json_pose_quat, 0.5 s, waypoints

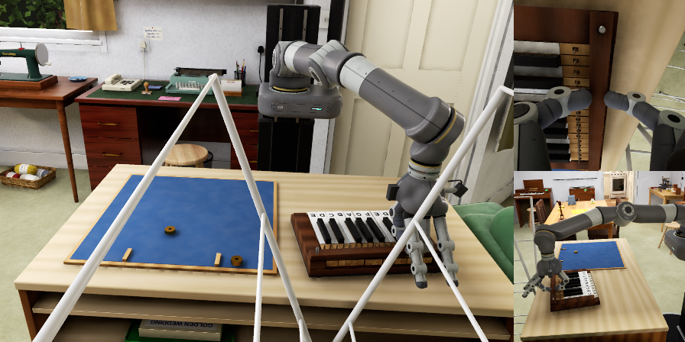R 800 240 59, 1 -1 -100, 99 15 1, 14, tips 0 -21 159, 30 126 155, 0 16 160, -30 127 155. Base. Camera 1553 -66 570, -91 -3 -42, -4 100 3
{"arm": {"position": [0.800, 0.240, 0.059], "rotation": [0.005, 0.653, 0.757, 0.000], "gripper": 0.014, "thumb": [0.000, -0.021, 0.159], "index": [0.030, 0.126, 0.155], "middle": [0.000, 0.016, 0.160], "ring": [-0.030, 0.127, 0.155]}, "base": [0.000, 0.000, 0.000]}

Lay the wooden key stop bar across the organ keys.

{"arm": {"position": [0.800, 0.240, 0.057], "gripper": 0.013, "thumb": [0.000, -0.022, 0.159], "middle": [0.000, 0.017, 0.160]}}
